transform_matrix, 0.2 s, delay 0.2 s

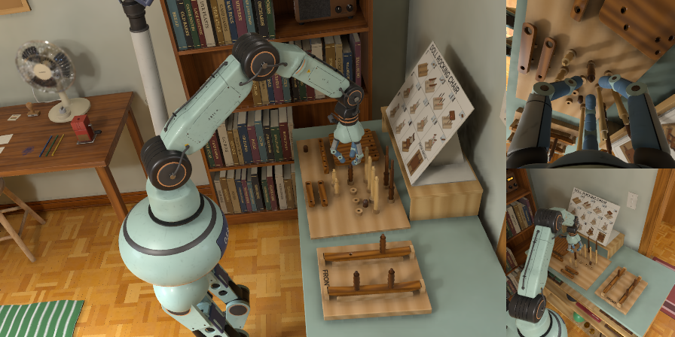R 519 242 124, 0 0 -100, 100 5 0, 29, tips 0 -22 147, 20 11 146, -19 11 147. Base. Camera 379 -1042 1165, -11 77 -63, 99 2 -15
matrix: -0.045 0.999 0.002 0.519 0.999 0.045 -0.003 0.242 -0.003 0.002 -1.000 0.124; gripper: 0.029; thumb: 0.000 -0.022 0.147; index: 0.020 0.011 0.146; middle: -0.019 0.011 0.147
base: 0.000 0.000 0.000

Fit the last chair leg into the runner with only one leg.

matrix: -0.047 0.999 0.004 0.519 0.999 0.047 0.002 0.242 0.002 0.004 -1.000 0.118; index: 0.019 0.011 0.146; middle: -0.020 0.011 0.146
